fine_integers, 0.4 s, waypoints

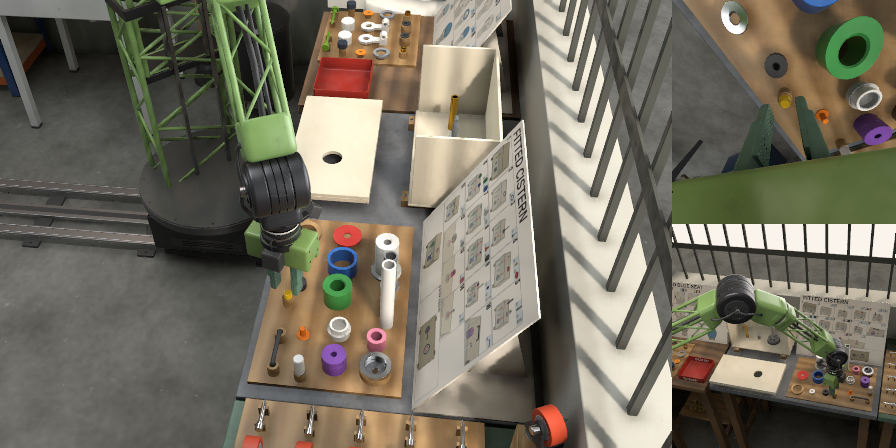R 985 -302 850, 0 0 -100, 85 53 0, 29. Base. Camera 1702 -682 1819, -58 39 -71, 58 82 -2
98469,-30249,85003,15213,27458,-45,2933,0,0,0

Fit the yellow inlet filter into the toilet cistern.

98532,-30233,82721,15215,27454,-46,2933,-26,-7,-4
